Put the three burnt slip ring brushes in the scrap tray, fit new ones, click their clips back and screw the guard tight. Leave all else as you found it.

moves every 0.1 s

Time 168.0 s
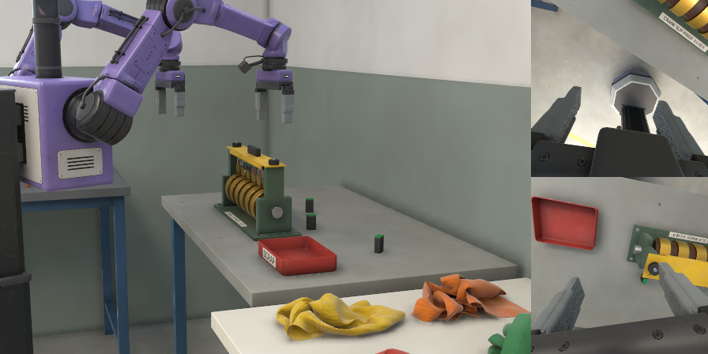C510 R505551745500600500439500579094e446481687 L427554830500600500561500421094e355478793

hold
B500500504
B500500516
B500500532
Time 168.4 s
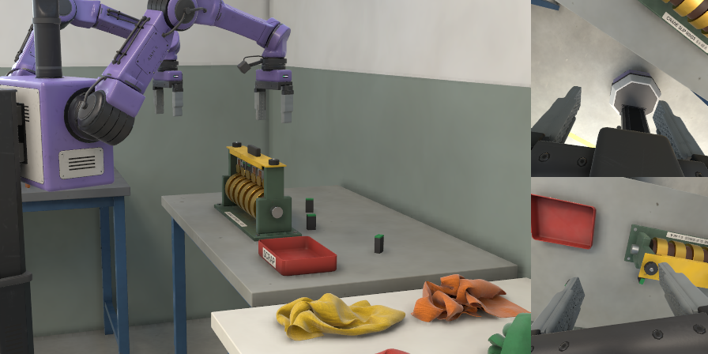C510 R504551749500600500437500577094e446481688 L424554832500600500563500423094e354478792

R498500502 L498500501 B500500548
B500500559
R498499503 L497500502 B500500568
L498500501 B500500572
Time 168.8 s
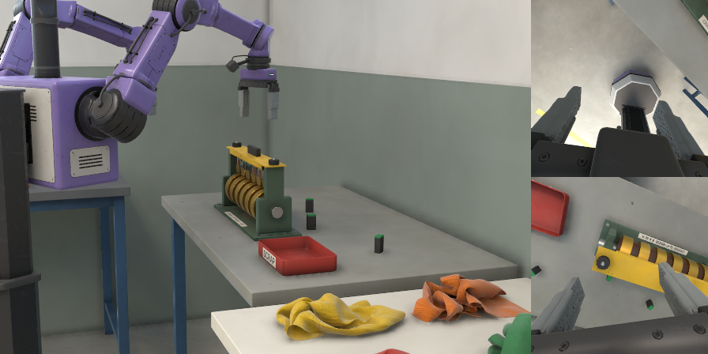C510 R493551774500600500424500565094e447481703 L399554842500600500576500435094e339478790

B500500573
B500500570
B500500563
B500500553
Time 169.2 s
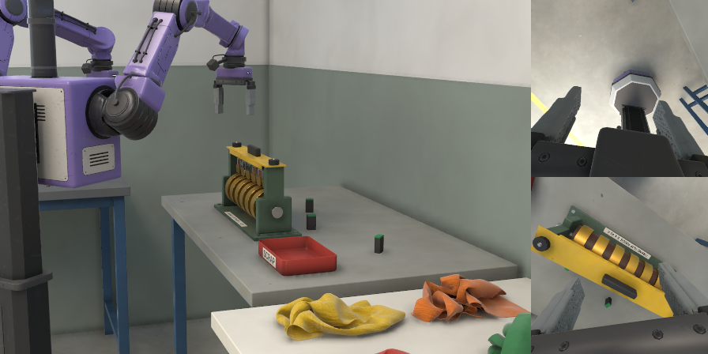C510 R475551799500600500413500549094e445481720 L370554847500600500587500451094e321478784

R500500499 B500500539
B500500524
R502500498 L503499499 B501500509
R503500498 B508500501
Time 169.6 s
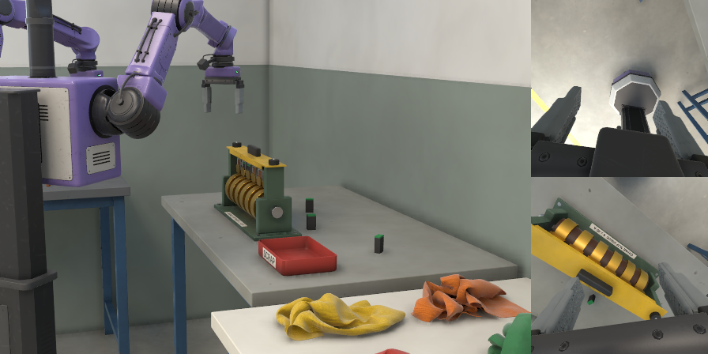C510 R469550806500600500410500543094e443481727 L361554847500600500590500457094e314478781

B518500499
B530500499
B541500500
R501503505 B551500500
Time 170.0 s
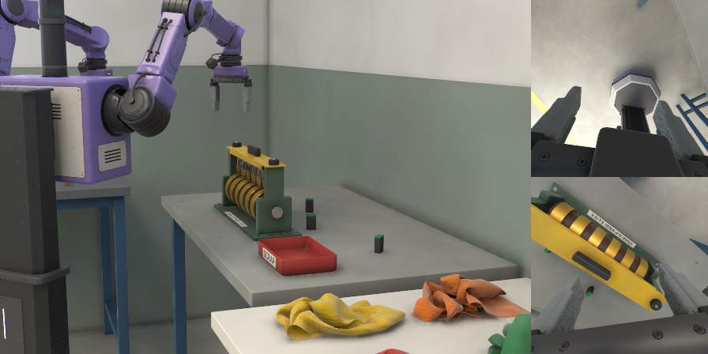C510 R475550817500600500410500543094e448481737 L367554859500600500590500457094e319478791

B559500500
B564500500
B567500500
B568500500
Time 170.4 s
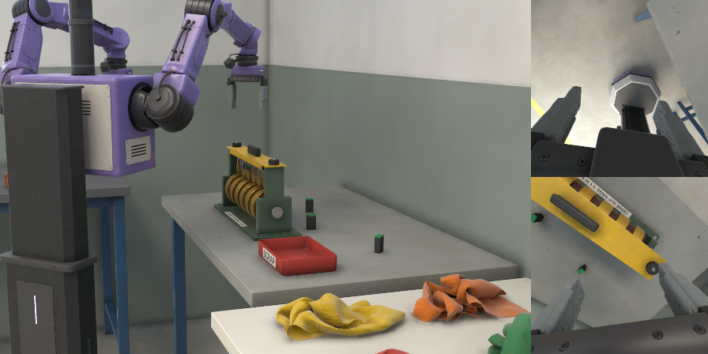C510 R486551839500600500410500543094e459481761 L378554881500600500590500457094e331478815

B567500500
B564500501
L500500499 B559500501
B552500500
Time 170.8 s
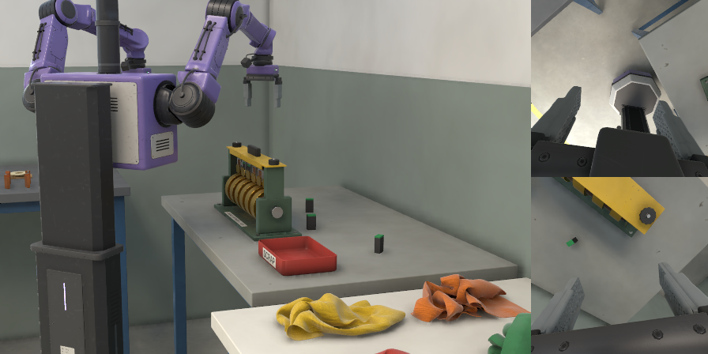C510 R499551867500600500410500543094e471481785 L391555908500600500590500457094e342478839

B543500500
B533500500
B521500500
B509500500
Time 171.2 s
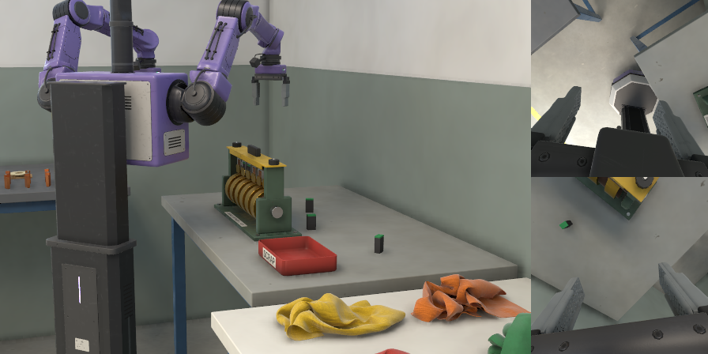C510 R504551878500600500410500543094e477481799 L396555919500600500590500457094e349478852

B502500495
B500500485
B500500472
R503501500 L503500501 B500500460
